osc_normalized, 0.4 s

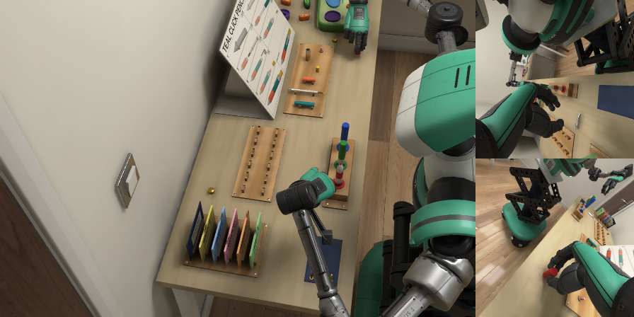R 332 -630 43, 1 -1 -100, -10 100 -1, 11, tips 14 32 124, 24 58 126, 6 58 125, -9 40 59, -21 39 54. L 406 98 172, 31 -29 -90, 67 74 -1, 24, tips 15 -27 125, 23 -66 125, 6 -66 126, -10 -41 66, -22 -39 59. Base. Camera 352 859 1298, 18 -60 -78, -98 -21 -6

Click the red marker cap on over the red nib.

[0.000, 0.178, 0.246, 0.014, 0.011, 0.000, 1.00, 0.006, 0.012, -0.005, -0.006, -0.008, 0.000, 0.002, -0.008, 0.000, -0.006, 0.010, -0.012, -0.004, 0.012, -0.013, 0.000, 0.000, 0.000, 0.000, 0.000, 0.000, 0.50, 0.000, 0.000, 0.000, 0.000, 0.000, 0.000, 0.000, 0.000, 0.000, 0.000, 0.000, 0.000, 0.000, 0.000, 0.000, 0.000, 0.000, 0.000]
